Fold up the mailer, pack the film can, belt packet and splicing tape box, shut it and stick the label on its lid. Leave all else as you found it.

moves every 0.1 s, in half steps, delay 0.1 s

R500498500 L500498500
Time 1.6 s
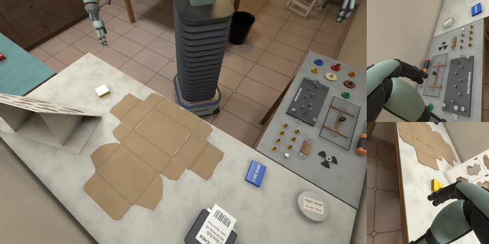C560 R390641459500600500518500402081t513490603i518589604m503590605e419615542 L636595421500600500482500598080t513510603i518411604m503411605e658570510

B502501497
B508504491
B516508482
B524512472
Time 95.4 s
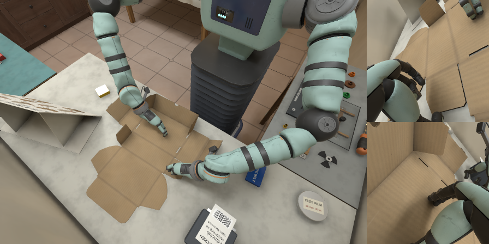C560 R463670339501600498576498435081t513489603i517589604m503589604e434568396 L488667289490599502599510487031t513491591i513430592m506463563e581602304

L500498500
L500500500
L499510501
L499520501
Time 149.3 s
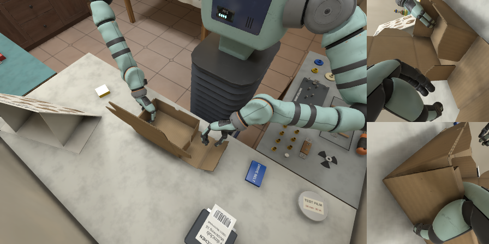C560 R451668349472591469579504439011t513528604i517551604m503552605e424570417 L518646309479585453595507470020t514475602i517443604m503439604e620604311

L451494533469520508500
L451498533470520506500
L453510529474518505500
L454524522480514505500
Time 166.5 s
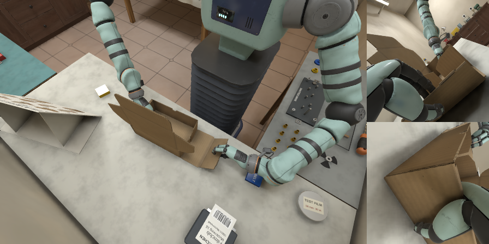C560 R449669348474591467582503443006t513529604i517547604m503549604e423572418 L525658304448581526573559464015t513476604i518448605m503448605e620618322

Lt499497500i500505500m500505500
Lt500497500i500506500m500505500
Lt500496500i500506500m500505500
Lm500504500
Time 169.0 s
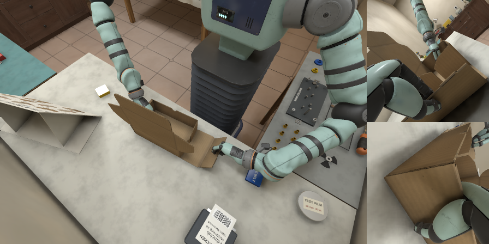C560 R449669348474591467582503443006t513529604i517547604m503549604e423572418 L522655306459589521579546460000t512470604i515460604m504459605e620614318

L470470518484500469500
L467470518485500470500e464442448
L464470518485500470500
L461470520485500470500
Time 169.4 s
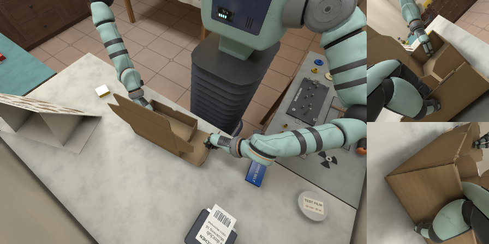C560 R449669348474591467582503443006t513529604i517547604m503549604e423572419 L516650309481598509587521456000t512470604i515460605m504459605e615602307

L458470523486500471500
L457470525488500473500
L456474526489500474500
L454478524491498479500
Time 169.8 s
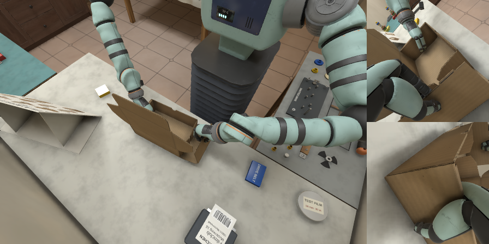C560 R449669348474591467583503444006t513529604i517547604m503549604e423572419 L509644314503600498589497455000t511470604i515460604m504459605e601593299

L453482526491498481500
L453486529492500483500
L453490529493502481500m500505497
L456494526495502483500
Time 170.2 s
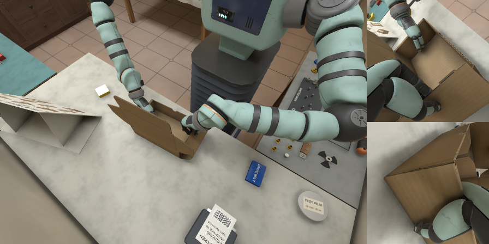C560 R449669348473591467582504443006t513529604i517547604m503549604e423572418 L501641318516598491588482457000t511471604i515460605m504459605e584588297

L463496522496500487500
L477498514
hold
Lt504480492m500504498
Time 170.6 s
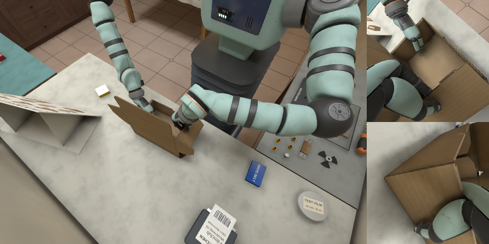C560 R449669348473591468582504443006t513529604i517547604m503549604e424571417 L494640322526596486586471458000t511471604i515460605m504459605e572585298

hold
Lt503485495i502509496m500503499
Lt501495499i501503499m500501499
Lt500501500i499500500m500499500
Li498499500
Lt500501500i499498500m500498500
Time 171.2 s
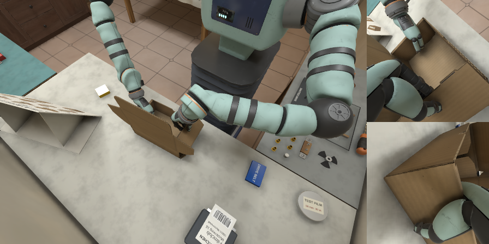C560 R449669348473591468582504443006t513529604i517547604m503549604e424571417 L494640322525596487586471458001t512473604i516459605m504459605e571585298

Lt500501500i499497500m500497500
Lt500503499i498490501m500491500
Lt501509499i500480499m500487500
Lt502515499i501475498m500482500
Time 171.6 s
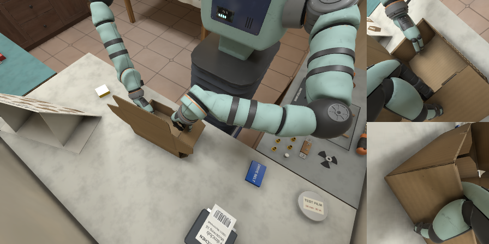C560 R449669348473591467582504443006t513529604i517547604m503549604e423571418 L494640322525596487586472458006t511476605i515459605m504457605e572585298

Lt502522499i501478499m500481501
Lt502524498i501482500
Lt502520497i502490501m500487500
Lt503513498
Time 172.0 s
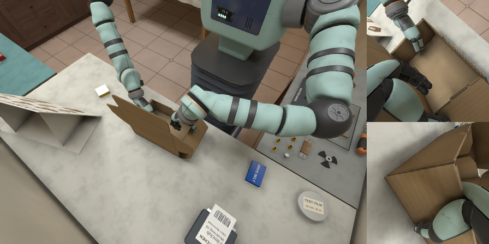C560 R449669348474591467582503443006t513529604i517547604m503549604e423572418 L494640322525596488586472457052t513498604i515432605m504434606e572585298

Lt500497501i502498500
Lt499491503
Lt499489502
Lt498491501
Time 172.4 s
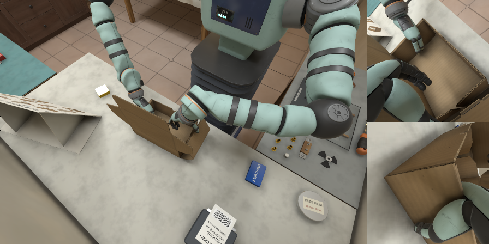C560 R449669348474591467582503443006t513529604i517547604m503549604e423572418 L494640322525596488586472457066t514505603i517427606m503427605e572585298

Lt499493501
Lt498495500
hold
hold
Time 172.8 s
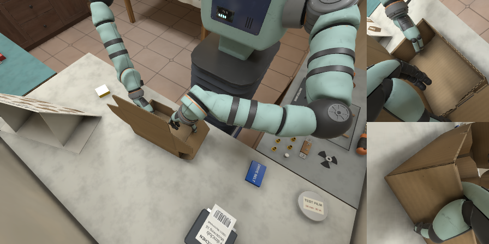C560 R449669348474591467582503443006t513529604i517547604m503549604e423572418 L494640322525596488586472457058t513497605i517427606m503426605e572585298

Lt499499500
hold
Lt499500500
L499494501t500501500
L494476503504500507500
L494458503507500516500
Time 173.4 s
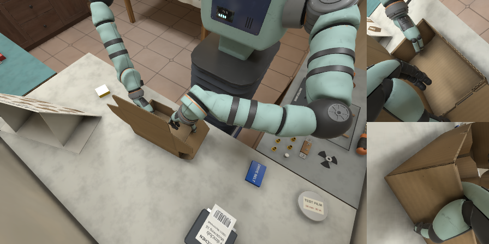C560 R449669348474591467582503443006t513529604i517547604m503549604e423572418 L494640322525596488586472457057t512496604i517427606m503426605e572585298

L511456495509500521500t500501500
L529462484512500524500t501500500
L544472474515500527500t501499500
L550484471514500526500t501497500
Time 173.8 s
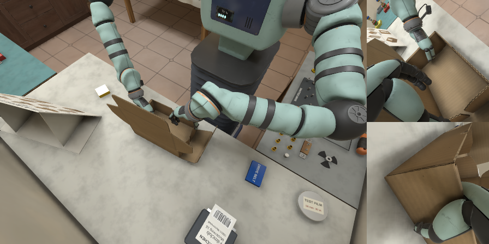C560 R449669348474591467582503443006t513529604i517547604m503549604e423572418 L495631321510599494589489456058t512497604i517427606m503426605e582585296

L533492479508500517500t500498500
hold
hold
hold
